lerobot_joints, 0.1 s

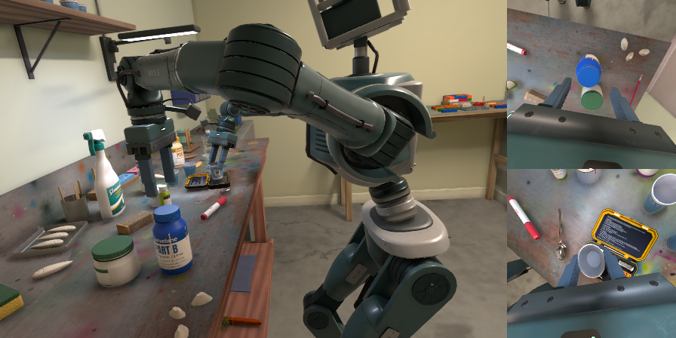R joints 72 72 -68 111 92 -69 -11, 473 -277 79, 31 35 -88, 74 -67 0, 43. L joints -54 136 66 94 115 -92 -140, 469 233 196, 0 1 -100, 9 100 1, 72. Torso joints 381. Base. Camera 221 816 392, 10 -95 -29, -99 -8 -10
{"right_j1.pos": 72.3, "right_j2.pos": 72.0, "right_j3.pos": -68.0, "right_j4.pos": 111.2, "right_j5.pos": 91.8, "right_j6.pos": -69.2, "right_j7.pos": -10.7, "right_grip.pos": 39, "left_j1.pos": -53.6, "left_j2.pos": 136.2, "left_j3.pos": 66.2, "left_j4.pos": 94.2, "left_j5.pos": 115.2, "left_j6.pos": -91.5, "left_j7.pos": -140.1, "left_grip.pos": 65, "t1.pos": 380.7, "forward.pos": 0.0, "left.pos": 0.0, "turn_left.pos": 0.0}

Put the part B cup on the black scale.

{"right_j1.pos": 72.1, "right_j2.pos": 72.0, "right_j3.pos": -68.1, "right_j4.pos": 111.3, "right_j5.pos": 91.6, "right_j6.pos": -68.9, "right_j7.pos": -10.6, "right_grip.pos": 38, "left_j1.pos": -53.6, "left_j2.pos": 136.2, "left_j3.pos": 66.2, "left_j4.pos": 94.2, "left_j5.pos": 115.2, "left_j6.pos": -91.5, "left_j7.pos": -140.1, "left_grip.pos": 65, "t1.pos": 380.6, "forward.pos": -0.1, "left.pos": 0.0, "turn_left.pos": 0.0}
